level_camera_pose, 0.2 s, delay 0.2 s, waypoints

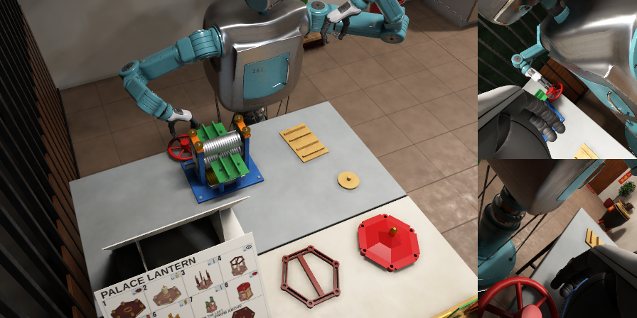R -214 1152 1106, 1 100 -4, 92 1 39, 52, tips 15 13 124, 21 80 126, 4 80 125. L 338 874 1313, 0 100 0, 97 0 24, 38, tips 15 -20 124, 21 -74 125, 4 -73 125. Base. Camera 1246, 0 76 65, 100 0 0
R446788526501600496592501539052t500500500i500500500m500500500 L584718578500600500597500524038t500500500i500500500m500500500 B500500500

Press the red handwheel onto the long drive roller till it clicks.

R446798526501600496592501539053t499499500i501501500m500500501 L584719578500600500597500523038i499500500
